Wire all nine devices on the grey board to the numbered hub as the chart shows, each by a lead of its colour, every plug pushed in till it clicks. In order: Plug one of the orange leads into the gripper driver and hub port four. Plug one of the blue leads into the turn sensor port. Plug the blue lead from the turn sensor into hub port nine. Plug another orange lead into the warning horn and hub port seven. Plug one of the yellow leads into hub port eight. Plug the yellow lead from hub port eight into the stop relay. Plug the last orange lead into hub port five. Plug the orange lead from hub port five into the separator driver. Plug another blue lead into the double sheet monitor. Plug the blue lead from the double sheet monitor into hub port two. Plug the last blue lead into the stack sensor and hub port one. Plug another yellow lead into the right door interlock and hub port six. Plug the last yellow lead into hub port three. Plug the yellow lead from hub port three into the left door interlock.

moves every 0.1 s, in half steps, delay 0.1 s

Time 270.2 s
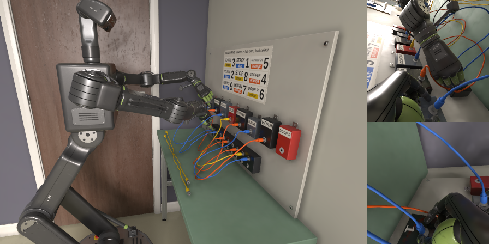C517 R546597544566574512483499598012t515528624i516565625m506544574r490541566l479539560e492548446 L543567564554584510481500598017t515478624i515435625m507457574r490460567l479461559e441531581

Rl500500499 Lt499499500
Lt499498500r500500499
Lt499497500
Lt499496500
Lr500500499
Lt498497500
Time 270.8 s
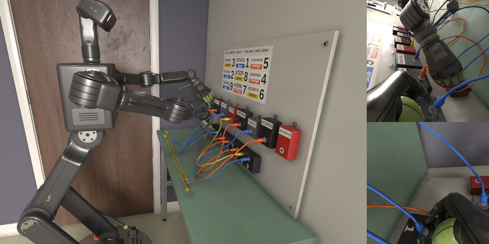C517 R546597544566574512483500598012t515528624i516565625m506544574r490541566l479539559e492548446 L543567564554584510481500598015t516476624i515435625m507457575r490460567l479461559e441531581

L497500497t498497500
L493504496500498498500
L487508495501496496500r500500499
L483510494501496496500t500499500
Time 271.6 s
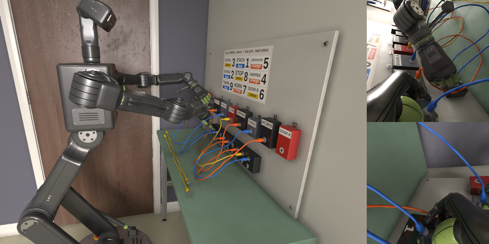C517 R546597544566574512483500598012t515528624i516565625m506544574r490541566l479539559e492548446 L539570564556582513477500597011t515472624i515435625m507457575r490460566l479461559e435533584

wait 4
L499496496
hold
hold
hold
L497498497502500500500
L497496497t500495500i500504500
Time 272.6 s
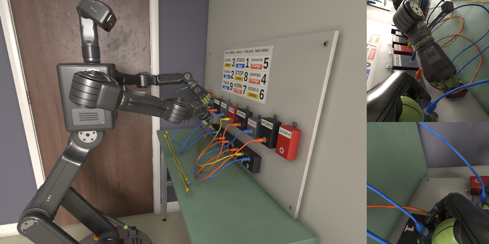C517 R546597544566574512483500598012t515528624i516565625m506544574r490541566l479539559e492548446 L539570564556582513477500597011t515472624i515435625m507457575r490460566l479461559e434533584

hold
Lt500495500i500504500
Lt500495500i500504500
Lt501500500i500504500
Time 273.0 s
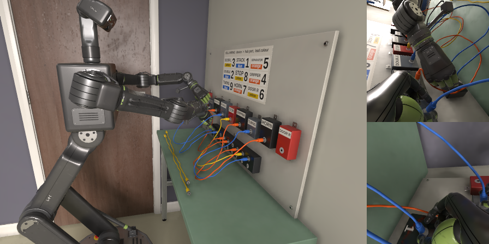C517 R546597544566574512483500598012t515528624i516565625m506544574r490541566l479539559e492548446 L539570564556582514477499597005t515468625i515438625m507457575r490460566l479461559e434533584

Lt500501500i500504500
Lt500496499i500502499
Lt501489497i501506498m500500498r500500499l500500499
Lt502485495i502510496m500500497r500500497l500500497
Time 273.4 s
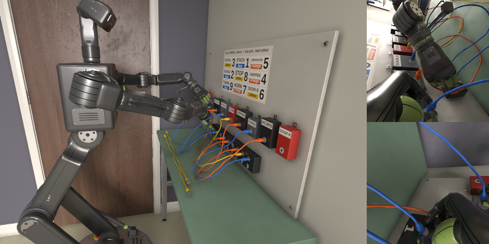C517 R546597544566574512483500598012t515528624i516565625m506544574r490541566l479539559e492548446 L539570563556582514477500597004t515468625i516441626m507457575r490460566l479461559e434533584

Lt501485495i502511496m500500497
Lt501487496i502512496m500500497r500500497l501500497
Lm500500497r500500497l501499498
Lm500500497l501499498
Lm500500497r500500497l500500498
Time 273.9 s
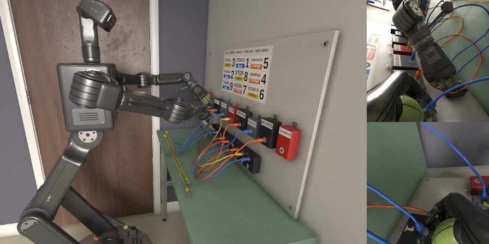C517 R546597544566574512483500598012t515528624i516565625m506544574r490541566l479539559e492548446 L539570564556582514477500597001t515465624i516441625m507456570r490460561l479460555e434533584

hold
Lt501484495i502514495m500500497r500499497l500500498
L499494496t503476490i504522490m500500497
L501490496t503474489i505524489m500500497l500499498
L505490497t503474489i505525489m500499497r499499499
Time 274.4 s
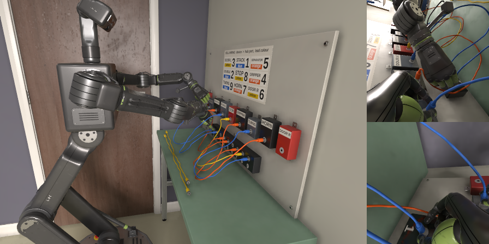C517 R546597544566574512483500598012t515528624i516565625m506544574r490541566l479539559e492548446 L539570564556582514477500597001t515464624i516442625m507456565r490459558l479460552e434533584

L508492500500500500500l500499499
L514494501r500499499l500499499
L520494502r500499499
L520494504
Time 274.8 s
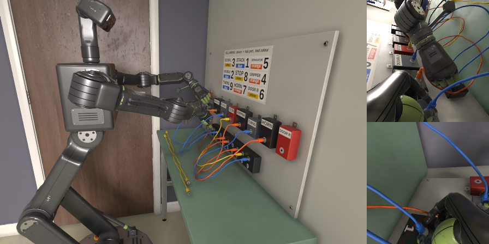C517 R546596544566574512482500598012t515528624i516565625m506544575r490541566l479539559e492548446 L540569563555583513477500597001t517464624i516442625m507455563r490458557l478458551e436533583

L517496506
L514498503t498475489i505525488r500499499
hold
hold
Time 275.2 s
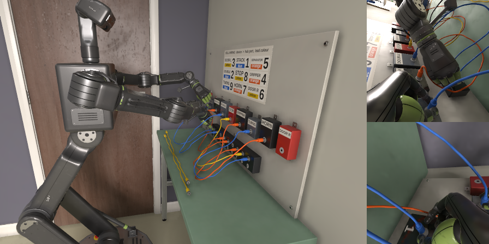C517 R546596544566574512483500598012t515528624i516565625m506544574r490541566l479539559e492548446 L541569564555583513478500597001t519464624i516442625m507455563r490457556l478458551e438533582

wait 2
L504498499t496475489
L498498498t497481493i504519492
L499498496t499493498i501507498
Lt501501500i499499500
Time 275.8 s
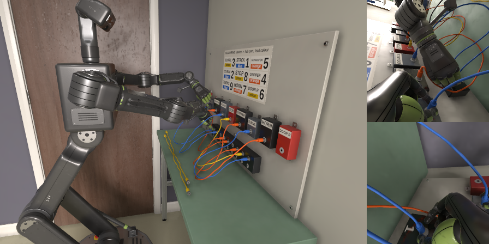C517 R546597544566574512483500598012t515528624i516565625m506544575r490541566l479539559e492548446 L541569564555582513477500597001t518464624i517442625m507455563r490457556l478458551e437533583

Lt501502500i498497500
Lt500504500i498495500
Lt498505500i499494500m500501505r500502504l500502504
Lt496504499i499496500m500501504r500501503l500501503
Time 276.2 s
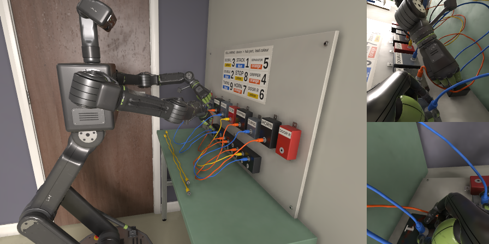C517 R547597544566574512483500598012t515528624i516565625m506544575r490541566l479539559e492548446 L541569564555582513477500597006t519468625i516439625m507455563r490457556l478458551e437533583

Lt497502500m499501508r500502507l501502506
Lr500501504l501501503
Lt499500500m499499504l500500503
Lm500500502r500500502l500500502
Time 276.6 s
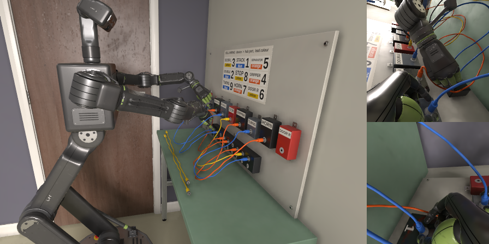C517 R547597544566574512483500598012t515528624i516565625m506544575r490541566l479539559e492548446 L541569563556582513477500597011t516472624i515435625m506457571r490460562l479461556e437533583

Lm500500502r500500502
Lm500500502r500500502l500500502
R495498495 Lm500500502r500500502
R493500494500498500500 Ll501500501
R490504492500494498500
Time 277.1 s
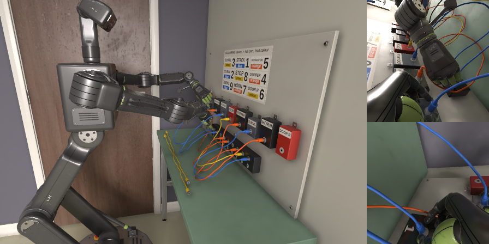C517 R546597544566574512482500598012t515528624i516565625m506544575r490541566l479539559e492548445 L541569564556582513477500597011t515472624i515435625m506457574r490460565l478460559e437533583

R488506491500492498500
R488504491500492498500
R490502492
hold
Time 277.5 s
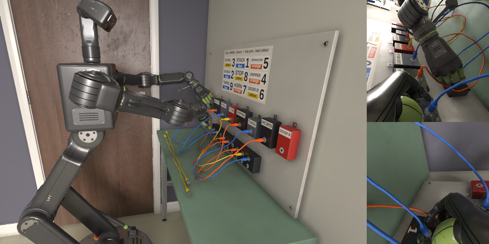C517 R545598543567573516477500597012t515528624i516565625m506544575r490541566l479539559e493549443 L541569563556582513477500597011t515472624i515435625m506457574r490460566l479461559e437533583

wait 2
Rt500505500i500495500
hold
Ri500495500
Rt499504500i500495500
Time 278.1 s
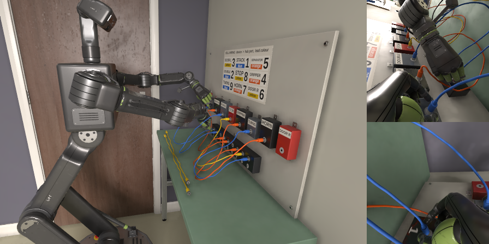C517 R544598543567573516477500597006t515531624i516562626m506544574r490541566l479539559e493550442 L541569564556582513477500597011t515472624i515435625m506457574r490460566l479461559e437533583

Rt500504500i500499500
Rt500504500
Rt500502499i501495498
Rt501506498i502489497m500500498r500500498l500500499
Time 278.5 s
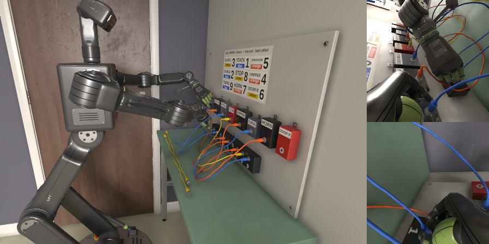C517 R544598543567573516477500597003t515534625i516561626m506544575r490541566l479539559e493550442 L541569564556582513477500597011t515472624i515435625m506457574r490460566l479461559e437533583

Rt501511496i502485495m500500497r500500497l500500497
Rt501512496m500500497l501500497
Rm500500497r500500497
Rm500500497r500500497l501501498
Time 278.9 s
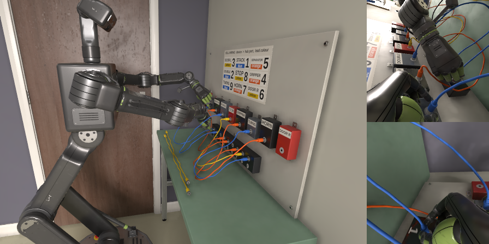C517 R544598543567573516477500597001t515535624i516558625m506544572r490541564l479539557e493550442 L541569564556582513477500597011t515472624i515435625m506457574r490460566l479461559e437533583

Rm500500497l500500498
Rm500500497r500500497l500500498
Rm500500497l500500498
Rm500500497r499500497l500501498
hold
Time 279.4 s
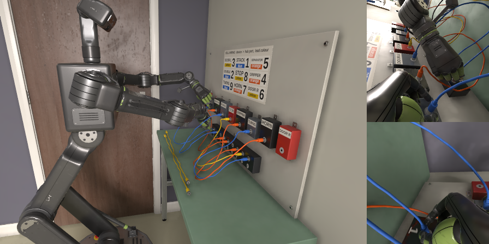C517 R544598543567573516477500597001t515535624i516558625m506544567r491541559l479539553e493550442 L541569564556582513477500597011t515472624i515435625m506457574r490460566l479461559e437533583

Rm500500497r500501498l500501498
R499496496
hold
Rm500501498r499501499l500501499
hold
Rt502515495i503484494r499501499l500501500
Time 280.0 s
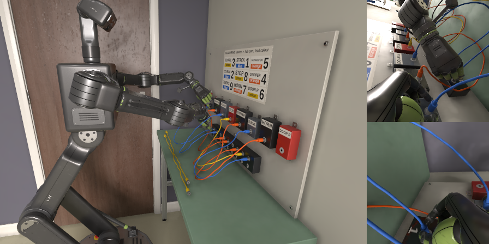C517 R544598543567573516477500597002t515535624i516558625m507545563r490542557l478541551e493550442 L541569564556582513477500597011t515472624i515435625m506457574r490460566l479461559e437533583

R503494497t503523491i504476490m500499501r500501500
R507492495t503525489i505474488m500499501
R510492494
R511494494500500498500i503474488m500500499r500501499
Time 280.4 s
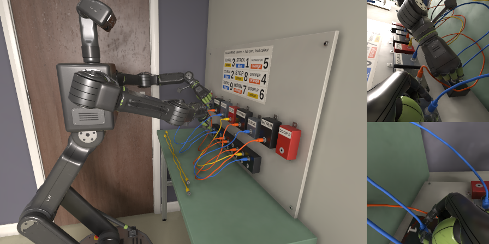C517 R545598543566573516477500597001t516536624i517558625m507545563r490543557l478542551e493549442 L541569564556582513477500597011t515472624i515435625m506457574r490460566l479461559e437533583

R516496493
R516496493 L500498498
R516496491
hold
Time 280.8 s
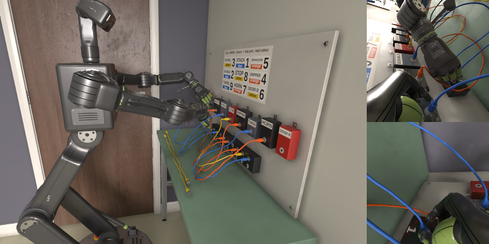C517 R545597543566573516476500597000t517536623i516558625m507545562r490543556l478542551e493549443 L541569564556582513477500597011t515472624i515435625m506457574r490460566l479461559e437533583

hold
R507496495
R499496496
R499496496t500517494i504481492m500500502r500499502l500499501
R501496496t499503499i501495498m500499507r500498506l501499502
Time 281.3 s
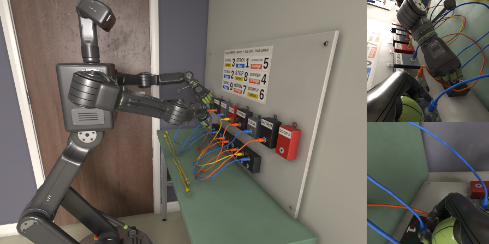C517 R545597543567573516477500597000t517536623i516558626m507545562r490543556l478542551e493549443 L541569564556582513477500597011t515472624i515435625m506457574r490460566l479461559e437533583

Rt498493501i499506500m500499510l501498507
Rt497492501i497507500m500501507
Rt497492501i497507500m500500502r500500502
Rt499496500i498503499m500500502r500500502l500499502
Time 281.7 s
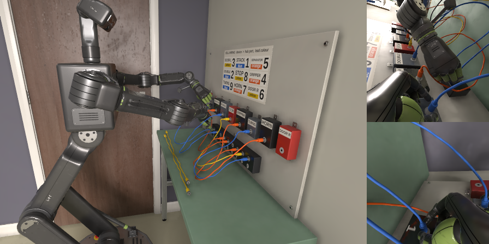C517 R546597543567572516477500597007t516531624i516563626m507544571r490541562l479540557e493549443 L541569564556582513477500597011t515472624i515435625m506457574r490460566l479461559e437533583

Rt500499500i499500500r500500502l500500502
R495496497t500501500r500500502
R489494495m499500501l500500501 L491496496
R485492495r500499501 L485492495
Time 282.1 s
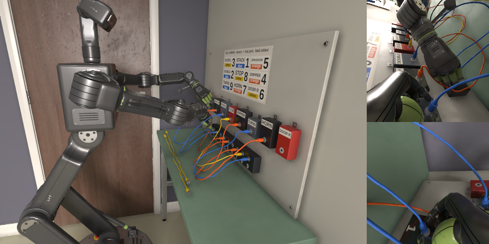C517 R546597543567572516477500597012t515528624i515566626m507544573r490541564l478539559e493549442 L541569564556582513477500597011t515472624i515435625m506457574r490460566l479461559e437533583

R477488493m500500501r500499501 L479486493
R470480489 L474482490
R456472486 L462480488e472484514
R442466483e514494472 L452480485500498500500e459484520
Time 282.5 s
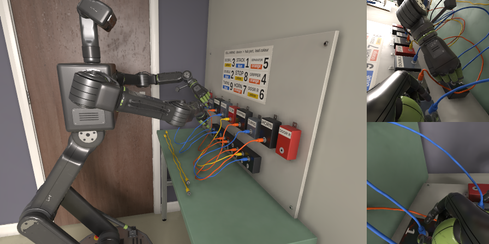C517 R541595542567572516477500597011t515528625i515566626m506544574r490540565l478539560e495549439 L537567563556582513477500597011t515472624i515435625m506457574r490460566l479461559e433532585

R424458481 L441480481500492500500
R411450478e514490472 L437480480502486498500
R403446475e514482481 L447484482502478498500
R406448471 L460490485501472496500
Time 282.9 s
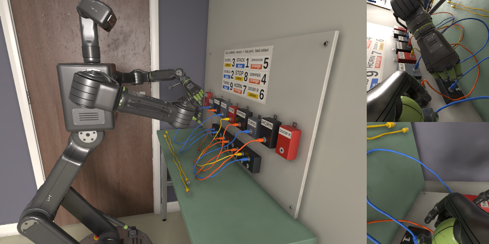C517 R526587539567572516477500597011t515528625i515566626m507544574r490540566l478539560e498548432 L526563560555581517471499596011t515472624i515435625m506457574r490460566l479461559e421529589

R419458451 L468496487501470496500
R436470427 L470498489503470497500
R463488406 L470500489503470497500
R483500392 L469504491503470497500
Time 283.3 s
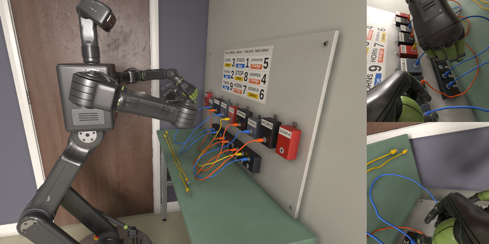C517 R509578529567572516477500597011t515528625i515566626m507544574r490540566l478539560e501547424 L518562558553580530452499588011t515472624i515435625m506457574r490460566l479461559e413527591

R494506386500500502500 L471508494501470496500
R494508386e501504394 L470510496501468496500
R494510388e495496392 L470512497503468497500
R495510390498502500500 L472514498503470497500
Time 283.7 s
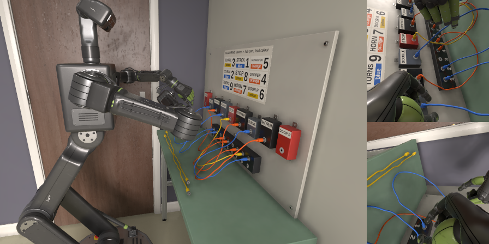C517 R506579506567572517477499597011t515528625i515566626m507544574r490540566l478539560e503549402 L511564558546578542433499575011t515472624i515435625m506457574r490460566l479461559e408527592

R496510395500512500500 L474514498501468496500
R496508405500522500500 L474514498501468496500
R500508426500532500500 L474514498503470497500
R504508446500538498500 L474516498503470497500
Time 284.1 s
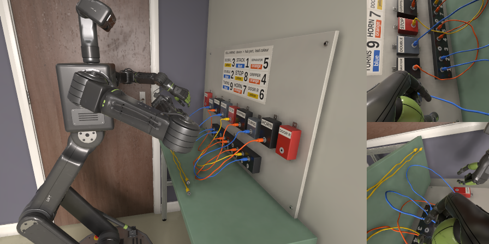C517 R505581484568572512485499599011t515528625i515566626m507544574r490540566l478539560e499550382 L505567558538576553418501557011t515472624i515435625m506457574r490460566l479461559e407528592

R509512457500538498500 L475514501503468497500
R514514462500538498500 L477514501503468497500
R516514463500540498500e495520513 L482514500503470497500
R513514460501540496500 L484516500503470497500
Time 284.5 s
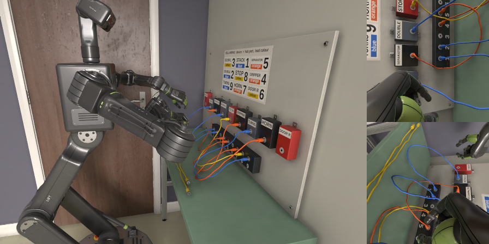C517 R507584473570571493512498599011t515528625i515566626m507544574r490540566l478539560e496556380 L500571559526574562407502537011t515472624i515435625m506457574r490460566l479461559e410531591

R509514459501538496500 L483516502503470497500
R506514456500538498500 L484516500503470497500
R504512454500538498500 L482516500503470497500e539514488
R504510452500538498500 L480516500503468497500
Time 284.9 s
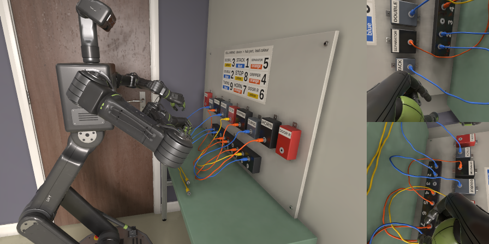C517 R509587464566571474540496592011t515528625i515566626m507544574r490540566l478539560e494561382 L496575560514573567401505516011t515472624i515435625m506457574r490460566l479461559e416534590

R503508449500538498500 L476514499503468497500
R501506447500538498500 L472516498503470497500
R499506449501536496500e494510499 L472514498505472497500
R496504452501532496500e474534496 L472514498503474497500
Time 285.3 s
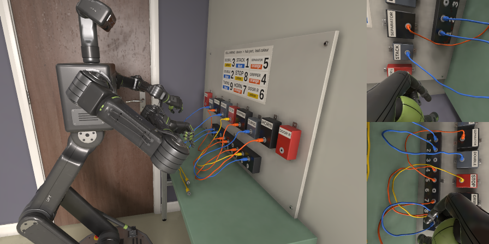C517 R510589452557570457564495577011t515528625i515566626m507544574r490540566l478539560e491565383 L491579560500572570401507493011t515472624i515435625m506457574r490460566l479461559e422538588

R497504458502528498500e427588496 L471522500502480498500
R494508460500524500500e398612498 L472532504502488500500
R495508456498524498500e407588502 L474538509
R493508458499524496500e421562503 L471544510500496500500
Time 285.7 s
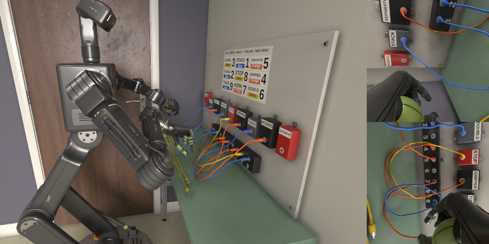C517 R509591443547571447579493561011t515528625i515566626m507544574r490540566l478539560e478580382 L485584561491571570403509478011t515472624i515435625m506457574r490460566l479461559e425542586

R486514450501528496500e413558505 L464554515
R483522445500534498500e408552507 L457564519
R486532450500538498500e424540512 L454570523
R496542462499536496500e440528513 L462570524
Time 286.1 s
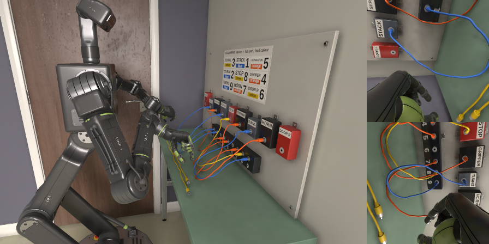C517 R506594432536571439590492543011t515528625i515566626m507544574r490540566l478539560e460593383 L477596564490571570403509477011t515472624i515435625m506457574r490460566l479461559e418545587

R507562469501528496500e430526509 L478568524
R512574472500518498500e419524507 L493560523
R511566476e428518503 L500546516
R508544483e451510500 L500528508
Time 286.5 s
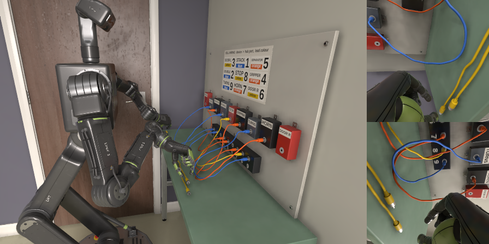C517 R507607425523570433597491523011t515528625i515566626m507544574r490540566l478539560e444599385 L472611570490571570403509477011t515472624i515435625m506457574r490460566l479461559e412547588

R502522490500500498500e476504499 L500512502
Re492500500 L498502500
hold
hold
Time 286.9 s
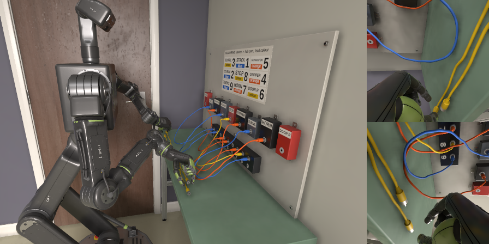C517 R507613422522570432597490522011t515528625i515566626m507544574r490540566l478539560e438600385 L472615571490571570403509477011t515472624i515435625m506457574r490460566l479461559e412548587

hold
hold
R502500500
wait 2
L500500498
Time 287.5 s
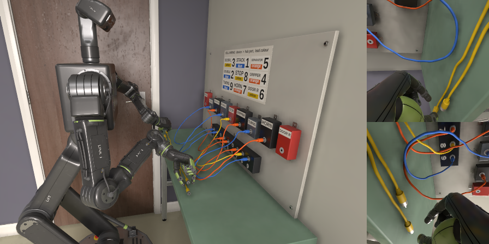C517 R508613423523570432597490522011t515528625i515566626m507544574r490540566l478539560e438600385 L472615571490571570403509477011t515472624i515435625m506457574r490460566l479461559e412548587

R500506500502500500500 L498508498498502498500t500498500i500502500
R500514500506498501500 L498518498497504497500t500493499i501507499m500500498r500500499l500500499
R500522500506498501500 L498524498497502497500t500499500i500502500m500499500r500500501l500501500
R500528500506498501500 L498526498496502499500t500494499i500506499m500500499r500500499l500500499
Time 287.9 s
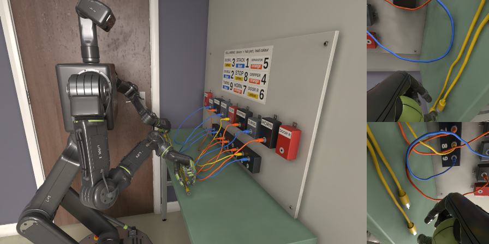C517 R508615423523572434597490523011t515528625i515566626m507544574r490540566l478539560e437600385 L472618571492572569403510478005t515468624i516439625m506457573r490460565l479461559e411548587

R498528500503498503500 L497520497t499502501i499498501m500500501r500500501l500500501
R498522498 L495512497t500502501
R498514498502500500500 L495506497i500496501
R500510498 L495504497
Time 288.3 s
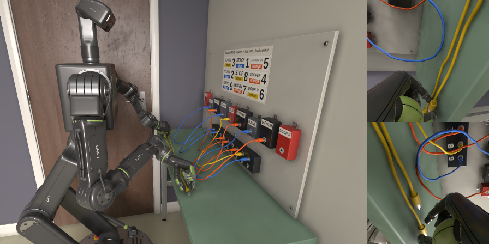C517 R508621423522573436597491523011t515528625i515566626m507544574r490540566l478539560e436600384 L471622571492573568403510479007t515469624i515438626m506457574r490460566l479461560e411550587

R500506498 L497502497
Rt502500500
Rt503499500 Li499500499
Rt503505500i501493500 Lt501496500i500507499
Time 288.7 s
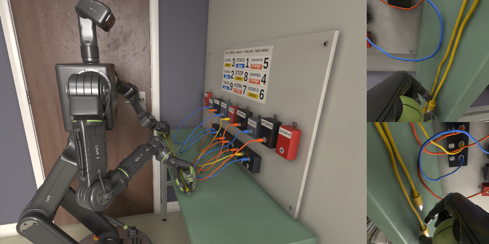C517 R508622424522573436597491523011t512529624i515566626m507544574r490540566l478539560e435600384 L471622571492573568403510479006t514468624i516436626m506457574r490460566l479461560e411550587

Li500506500
Ri501493499 Lt501496500
Rt503506500i501493500 Lt501499500i500501500
Lt502494498i501506497m500500499r500500499l500500499
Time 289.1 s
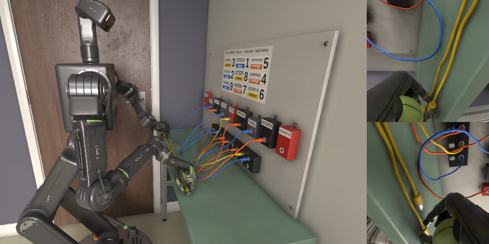C517 R508622423522573436597491523005t512531624i516558626m507544574r490540566l478539560e435600384 L471623571492573568403510479003t514466625i515440626m506457574r490460566l479461560e411550587

Rt503503499i500498499 Lt502490497i502511496m500500497r500500497l500500497
Rt504508498i501494497m500500498r500500499l501500498 Lt503487496i502513496l501500497
Rt504513496i502489495m500500497r500500497 Li502511496m500500497r500500497
Rt504514495i502488495m500500497l501500497 Li502512496m500500497r500500497l501499498
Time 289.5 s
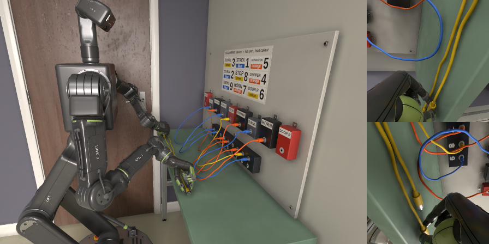C517 R508622423522573436597491523003t512532624i516556625m507544573r490540565l479539559e435600383 L471623571492573568403510479001t514465624i516442625m506456571r490460563l479461557e411550587

Rt504515496i502488496m500500497r500500497 Lm500500497l500500498
Rm500500497r500500497l501500497 Lm500500497r500500497l500500498
Ri502488496m500500497 Lm500500497r500500497l500500498
Rm500500497r500500497l500500498
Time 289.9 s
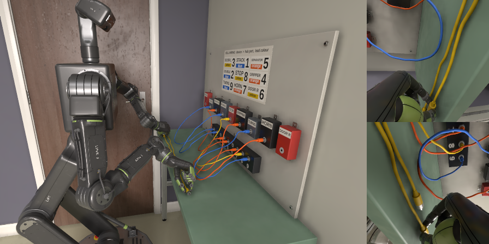C517 R508622423522573436597490523002t512533624i516556625m507544569r490540561l479539556e435600383 L471623571492573568403510479001t514465624i516442625m506456568r491460560l479460555e411550587

R498500498m500500497l500500498 Lm500500497r500499497l500499498
R498496498m500500497r500501497l500500498 L500496498
R500492500 L500490498m500500497l500499498
R500484502t503510497i501491497m500500497l500501498 L501484496t502489497i501509497m500499498r499499499
